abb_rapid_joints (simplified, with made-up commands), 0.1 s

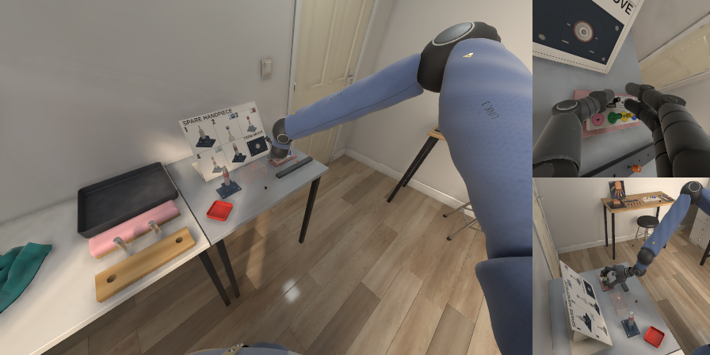R joints 110 14 -129 100 -44 -43 -147, 979 13 67, 84 3 -55, 42 -69 60, 16, tips 0 -23 178, 15 15 178, -15 16 178. Torso joints 574. Base. Camera 142 4 597, 75 7 -66, 9 -100 0
MoveAbsJ [109.6,13.7,-128.8,99.7,-44.0,-43.0,-146.8], v10, fine, tool0;
g_MoveTo 16.3;
Set_thumb [0.0,-23.1,177.9];
Set_index [15.2,15.5,177.9];
Set_middle [-15.2,16.1,178.1];
Set_torso [573.8];
Set_base [0.0,0.0,0.0];

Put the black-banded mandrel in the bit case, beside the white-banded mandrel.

MoveAbsJ [111.3,15.1,-126.7,102.9,-51.8,-43.1,-139.1], v200, fine, tool0;
g_MoveTo 13.3;
Set_thumb [0.0,-19.0,176.9];
Set_index [15.2,15.9,178.0];
Set_middle [-15.2,16.2,178.6];
